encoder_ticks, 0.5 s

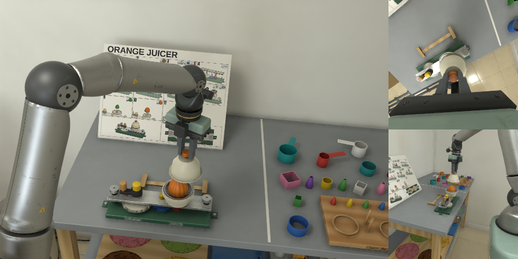R joints 16 19 -24 95 8 67 -17, 448 -290 240, 0 0 -100, -42 -91 0, 23. Torso joints 532. Base. Camera -473 -351 990, 81 4 -59, 9 -99 5
2234,2269,1775,3131,2144,2810,1851,23,532,0,0,2048

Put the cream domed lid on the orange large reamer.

2215,2262,1782,3166,2141,2783,1872,19,532,0,0,2048
